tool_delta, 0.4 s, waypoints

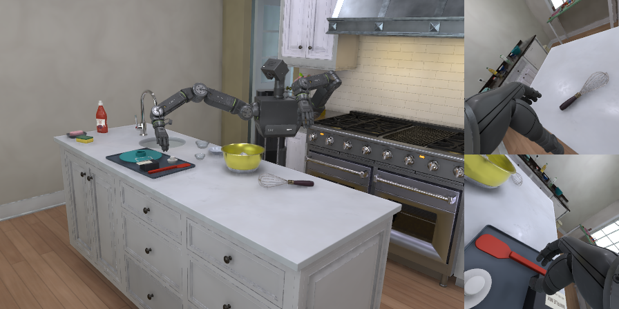R -349 609 2083, -2 100 -9, 45 -7 -89, 30, tips 12 19 104, 20 61 105, 5 61 105, -8 34 55, -18 33 50. L 352 436 1966, 0 100 0, -18 0 98, 81, tips 13 10 103, 18 -89 104, 3 -90 105, -11 -90 102, -24 -88 86. Base. Camera 711, 1 29 96, 100 -2 0

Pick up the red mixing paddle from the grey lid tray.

R526555517508508472501t500500500i500500500m500500500r500500499l500500500 L500500500500500500500
